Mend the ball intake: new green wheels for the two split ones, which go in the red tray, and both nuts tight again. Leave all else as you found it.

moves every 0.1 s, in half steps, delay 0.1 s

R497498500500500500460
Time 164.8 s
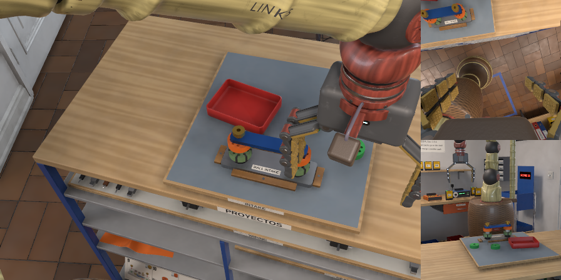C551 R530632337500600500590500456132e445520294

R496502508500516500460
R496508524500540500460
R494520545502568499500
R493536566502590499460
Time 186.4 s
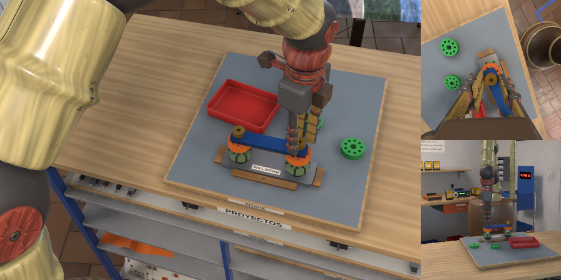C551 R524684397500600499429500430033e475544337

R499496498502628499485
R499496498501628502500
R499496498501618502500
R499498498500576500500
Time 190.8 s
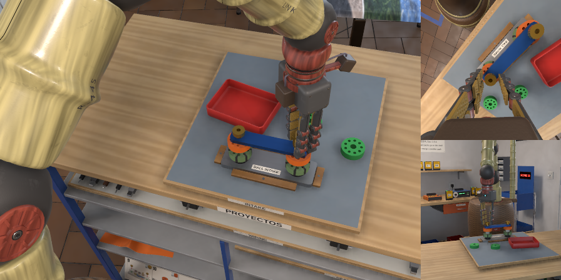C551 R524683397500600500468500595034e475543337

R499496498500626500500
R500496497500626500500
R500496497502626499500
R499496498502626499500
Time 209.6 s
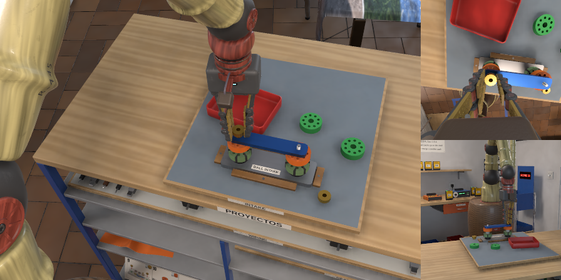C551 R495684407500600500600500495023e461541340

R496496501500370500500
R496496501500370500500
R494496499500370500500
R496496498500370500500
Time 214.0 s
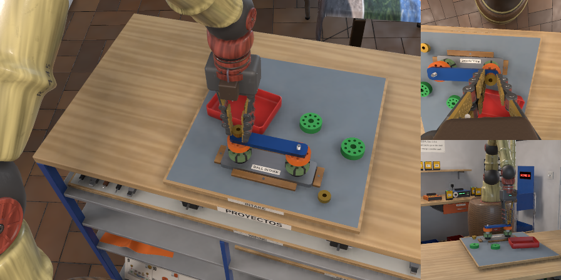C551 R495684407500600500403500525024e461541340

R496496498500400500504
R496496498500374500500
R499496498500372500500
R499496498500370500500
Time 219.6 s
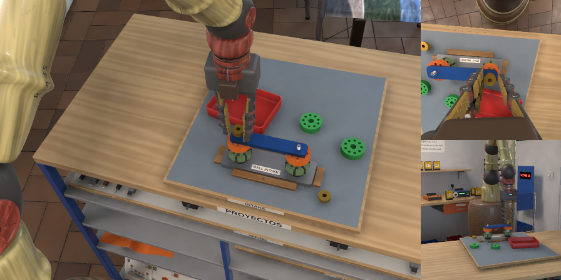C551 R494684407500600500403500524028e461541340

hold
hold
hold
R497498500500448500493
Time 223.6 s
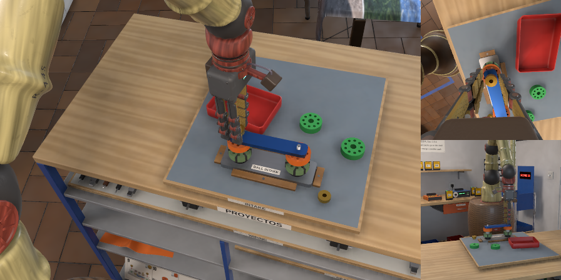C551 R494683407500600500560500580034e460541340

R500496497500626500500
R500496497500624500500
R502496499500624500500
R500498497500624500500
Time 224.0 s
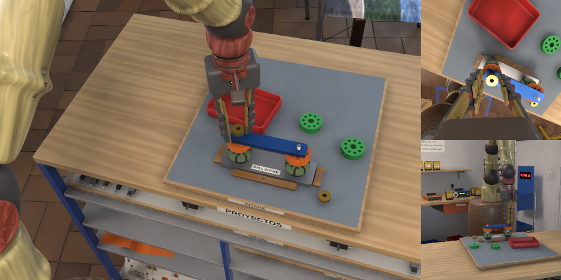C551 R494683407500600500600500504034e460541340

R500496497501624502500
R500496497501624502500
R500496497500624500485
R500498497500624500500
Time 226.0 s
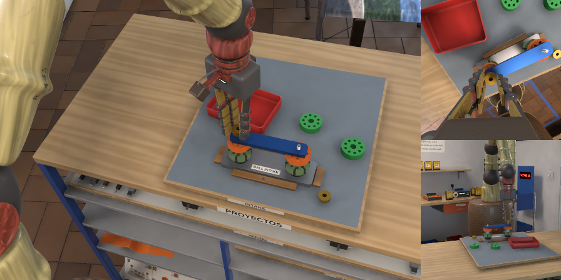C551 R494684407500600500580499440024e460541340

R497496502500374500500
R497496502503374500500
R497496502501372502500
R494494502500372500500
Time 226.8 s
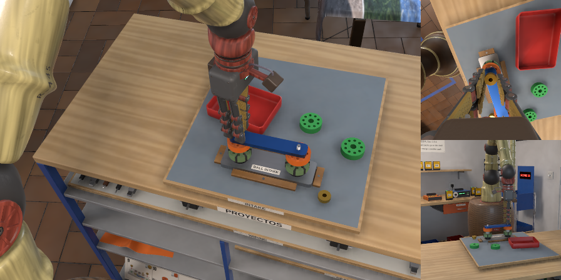C551 R495684407500600499545501589024e461541340

R494494499500374500500
R494494499500374500500
R494496499500374500500
R496498498501382502500
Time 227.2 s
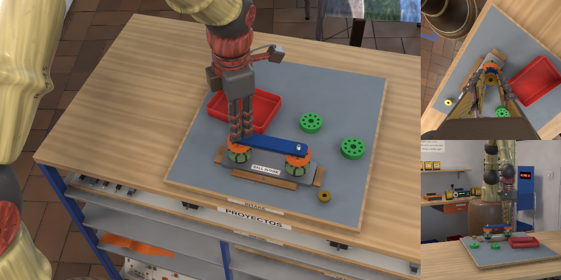C551 R495683407501600500460501592024e460541340

R496494498500422503500
R496490498498466501500
R496490498500492500500
hold
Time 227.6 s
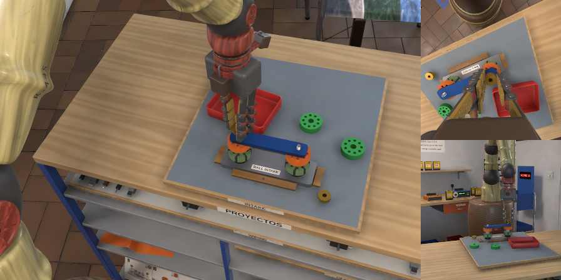C551 R494682408500600500424501565023e460541339

hold
hold
hold
hold
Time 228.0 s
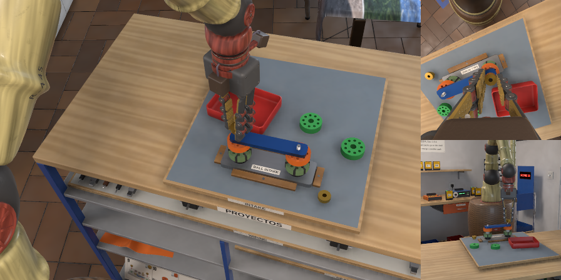C551 R494682408500600500423500564023e460541339

R502496496
R504496495
hold
hold
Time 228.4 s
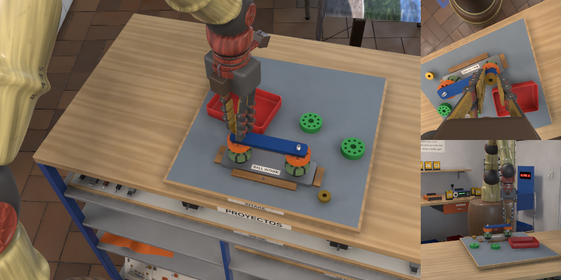C551 R494682407500600500423500564023e460541339

hold
R500486497
R496476498500502500500
R474474500500516500500
R448486497500534500500
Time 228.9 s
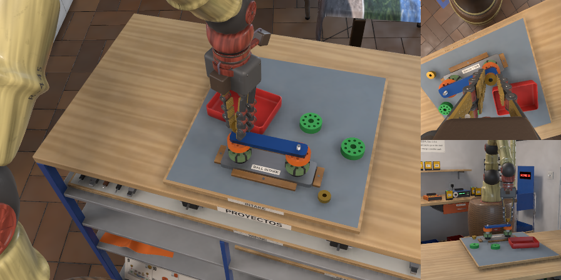C551 R494680407500600500424500565023e460540338

R422512500500556500500
R410540501501570502500
R419568499500578503500
R440584501501580502500
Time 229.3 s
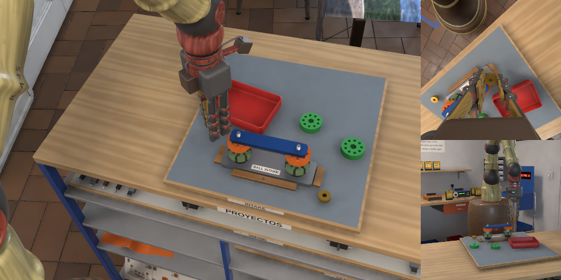C551 R480683407501600500451500587023e454539338

R466588498501568502500
R485578497501548502500
R498558497501526502500
R499542496503510500517
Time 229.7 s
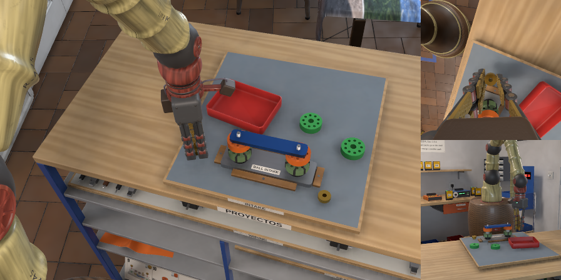C551 R472700408500600499495501600023e453547347

R500520497
R500508497
R500498497500500500500
R500498497
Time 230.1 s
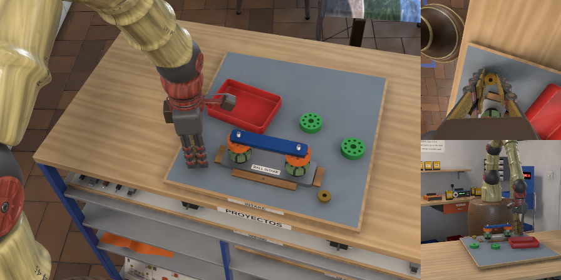C551 R471706408500600500499500600024e454550351

hold
hold
hold
hold
R500474497
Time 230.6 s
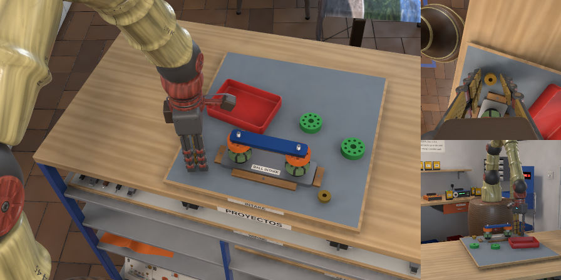C551 R471706408500600500500500600041e454550351

R503448498500500500506
R515420496500504500500
R530408492500510500500
R554410489500518500500
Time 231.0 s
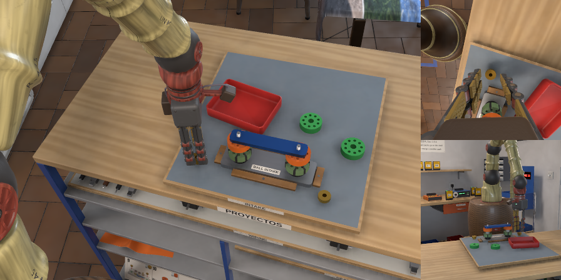C551 R472698407500600500500500600041e453545346

R573420487500522500500
R591436483500524500500
R599448484500524500500
R602466482497524500500
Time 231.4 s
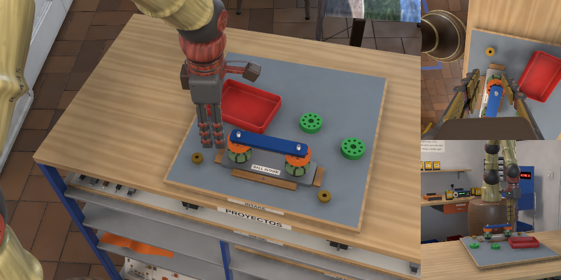C551 R486681405500600501514499599047e456539336

R601482483499524498500
R583508484499520498500
R561530488500514500500
R532546493
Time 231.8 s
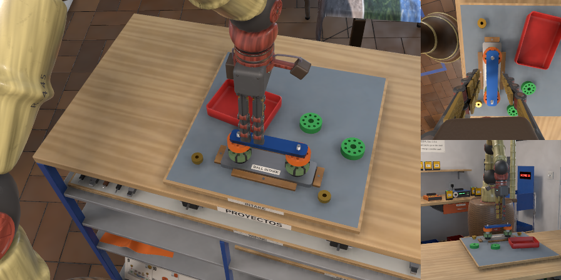C551 R505678403499600500530500595047e464539335

R511548494500502497475
R500532497
R496510498
R499498498
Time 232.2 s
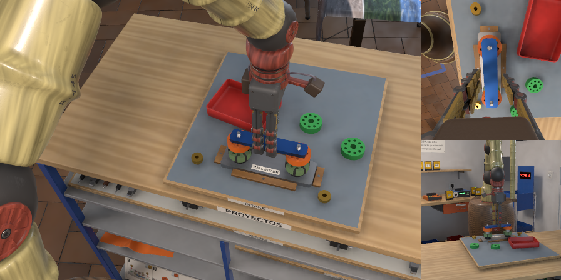C551 R510687402500600500533500594047e468544339

hold
hold
hold
R499498498
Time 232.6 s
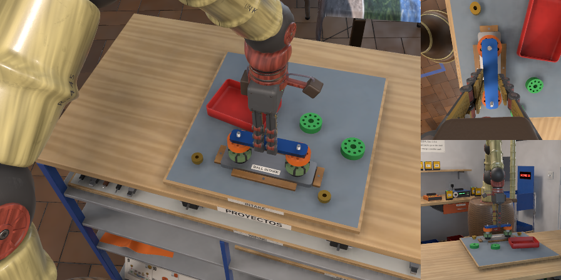C551 R510687402500600500533500594030e468544339

hold
hold
R499468498
R501440502
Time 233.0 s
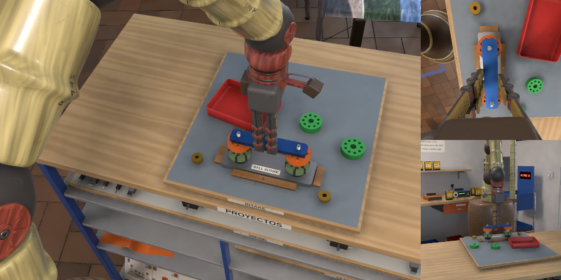C551 R510687402500600500533500594030e468544339

R515430519500500500490
R532446541
R551478569
R566506588
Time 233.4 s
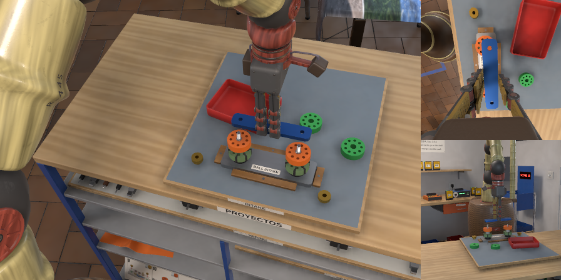C551 R512676406500600500533500594029e467541338

R569530593
R568538592
R564544587
R563548585
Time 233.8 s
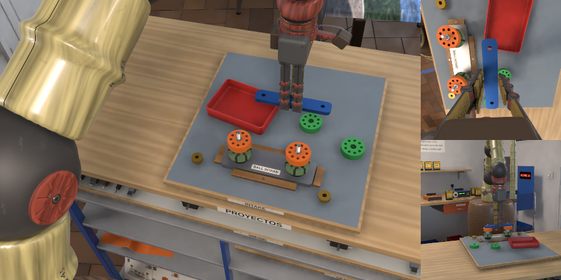C551 R525681425499600498533502594029e477554352

R561556582
R557562577
R546568560
R533566543
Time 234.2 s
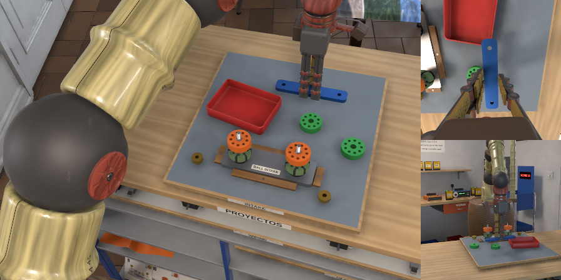C551 R538693443499600499533502594029e487573366

R516552521
R504536505503500498517
R498516497
R498504497
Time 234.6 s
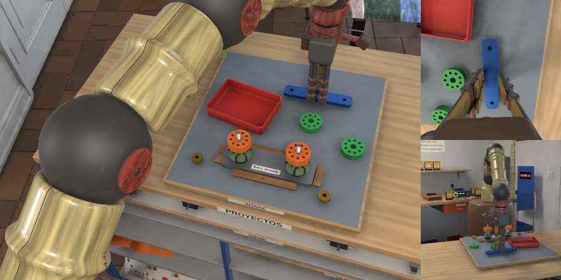C551 R542705449500600499533501594029e491585372

R499498498
hold
hold
hold
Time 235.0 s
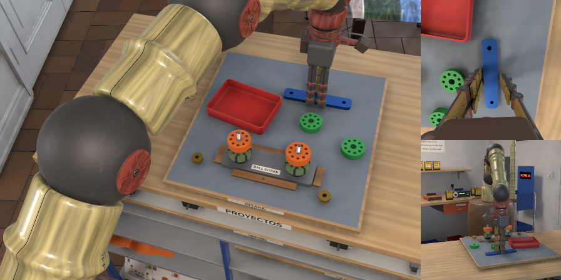C551 R542706449500600500533500594043e491585372

hold
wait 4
R496496498
hold
hold
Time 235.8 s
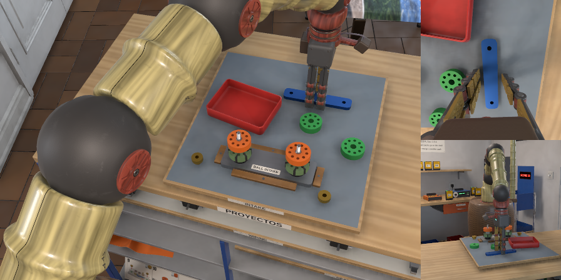C551 R542706449500600500533500594046e491585372

hold
R500482497
R498462497500502500519
R487434487500514500500
R470418475500530500500
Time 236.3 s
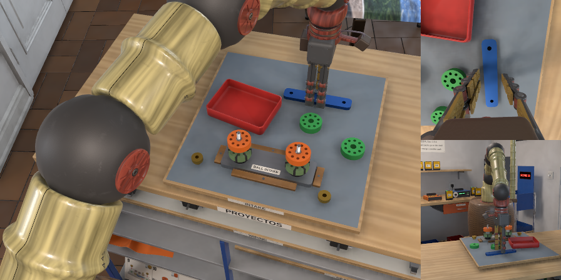C551 R542703449500600500533500594046e490583371

R453414458500550500500
R436422446501566502500
R426436436500574503500
R420446433498574501500
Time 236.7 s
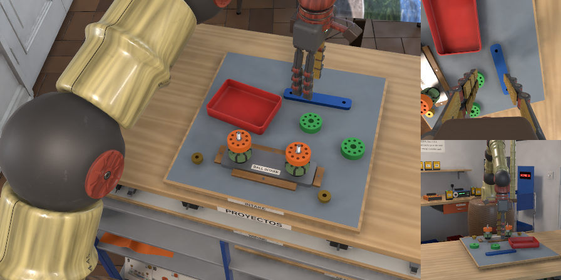C551 R533688441501600501561499579060e483567363

R416456431498574501500
R415464429498574501500
R414474427500574503500
R413482426500574503500
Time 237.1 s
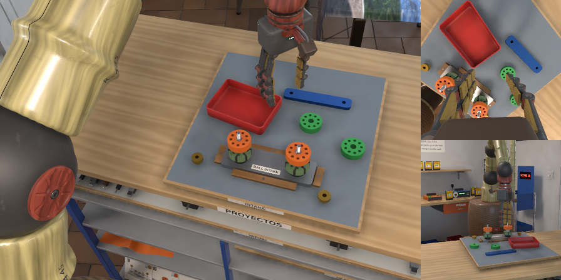C551 R517679427501600501593499538065e472551351

R414496425498574504500
R417512428498572504500
R434536444498560501500
R455554461498544501500
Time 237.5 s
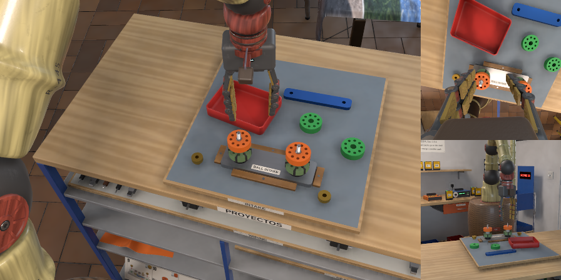C551 R500678413501600501599500487065e462541340

R479556479498524501500
R495544491
R500528497
R500516497501498502476
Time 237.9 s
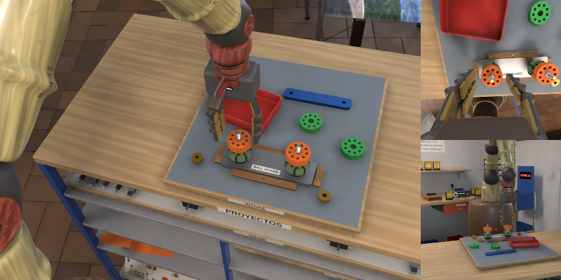C551 R494688408501600500594499466065e461544342

R499508496
hold
hold
hold
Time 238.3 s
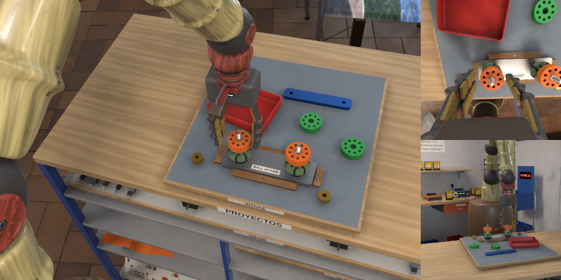C551 R494691407500600500594500467063e462545343

hold
R499498498
hold
hold
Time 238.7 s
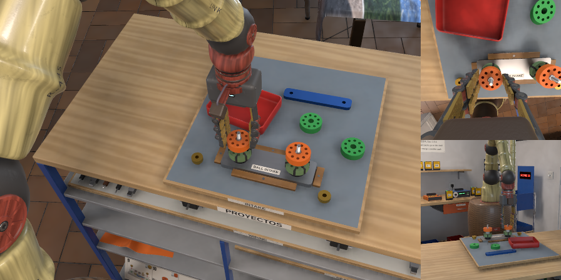C551 R495691407500600500594500467048e462545343

R497480500500500500492
R497462500
R497438500
R496428501
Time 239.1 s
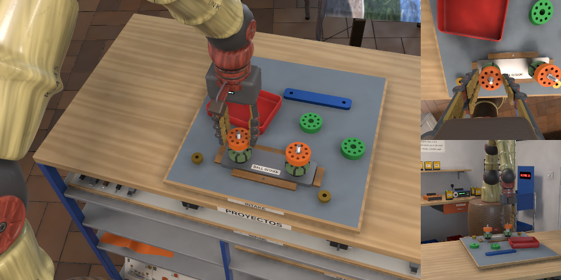C551 R495688407501600500594499467048e461544342

R487438515
R474468532
R459510555
R448544567
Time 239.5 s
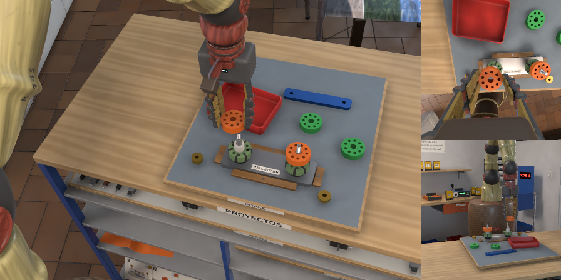C551 R492677410501600500594500467048e458540339

R450574563
R461586551
R475588530
R487578513
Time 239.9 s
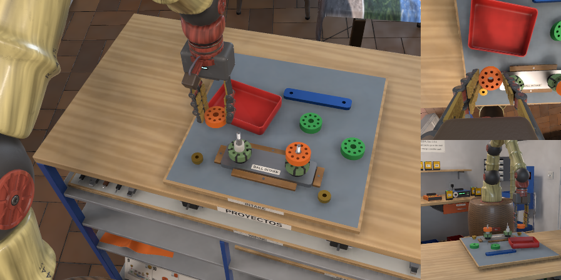C551 R482691423501600499594499467048e457549352

R496560501
R500542497503500500517
R500520497
R500506497
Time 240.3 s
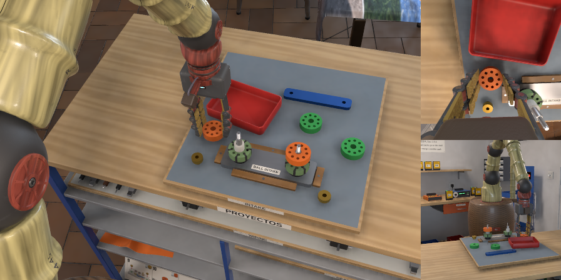C551 R480704425500600500594500467048e458556359

R500500497
hold
hold
hold
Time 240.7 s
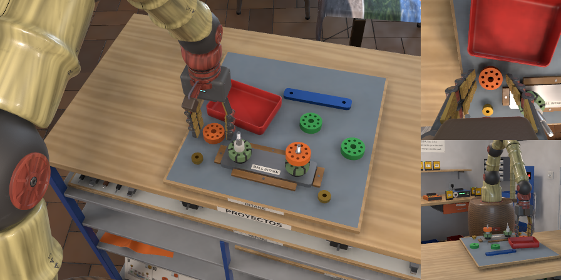C551 R480706425500600500594500467065e459557360

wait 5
R503496498
hold
hold
hold
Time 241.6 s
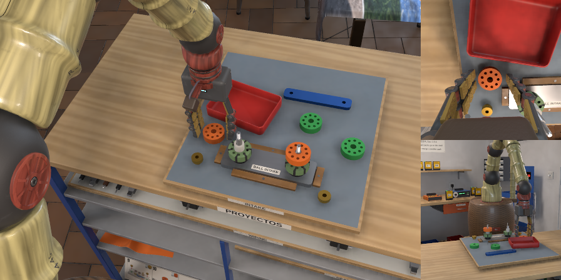C551 R481706425500600500594500467065e459557360

R500478497
R500454497500500500473
R504424492
R508406484
R521400471
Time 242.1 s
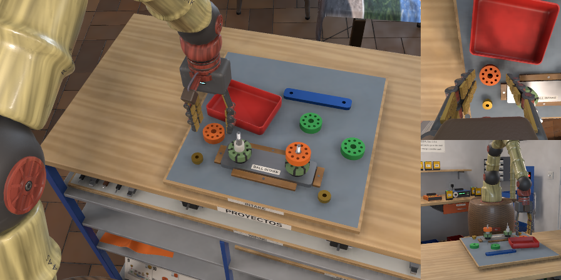C551 R481698425500600500594500467064e458552356

R533406454
R546428439
R552452430
R548490435
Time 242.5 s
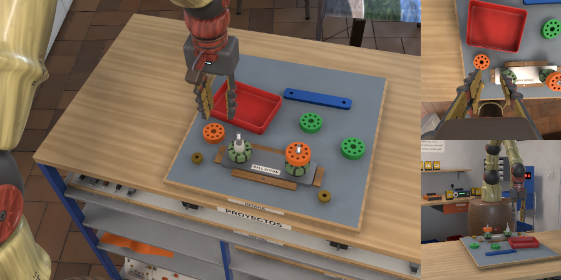C551 R487680417500600501594500467038e457542343

R538520451
R521546471
R507552490
R500554497
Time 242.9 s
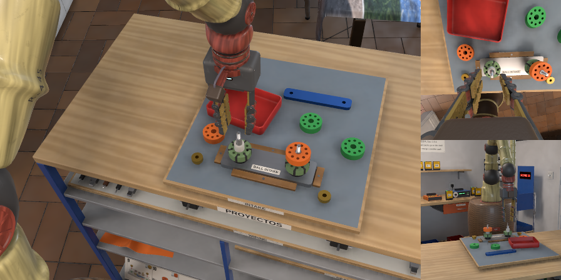C551 R494683407500600500594500467038e460541339

R499550496
R500540497
R500528497500500500477
R500514497
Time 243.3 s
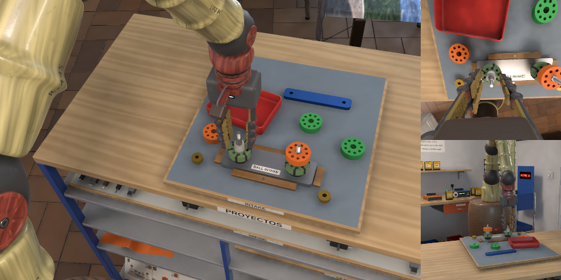C551 R494693407500600500594500467038e463546344

hold
R500498497
hold
hold
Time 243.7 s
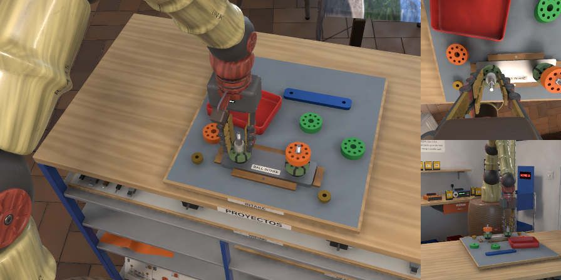C551 R494696407500600500594500467028e463547345

hold
hold
R499498498500500500493
hold
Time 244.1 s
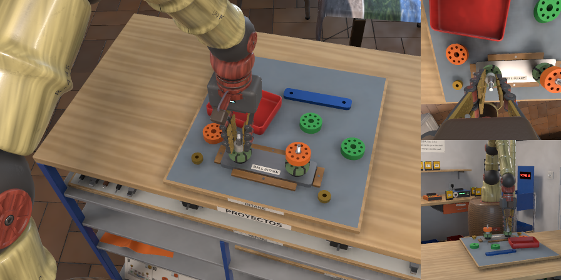C551 R495696407500600500594500467020e464547346

hold
R499484498
R499468498
R499448498
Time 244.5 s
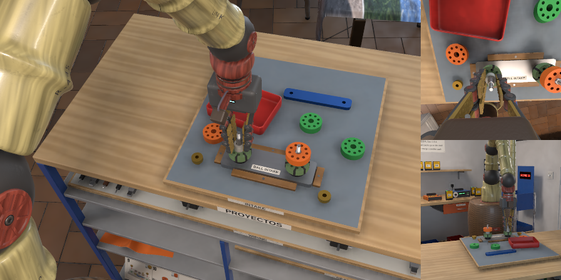C551 R495695407500600499594500467020e463547345

R499436498
R499430498
R498436494
R494456476
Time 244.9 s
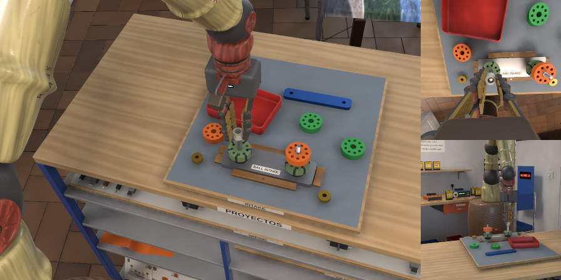C551 R494684407500600500594500467020e460542340

R489480456
R482514438
R479546430
R482574441
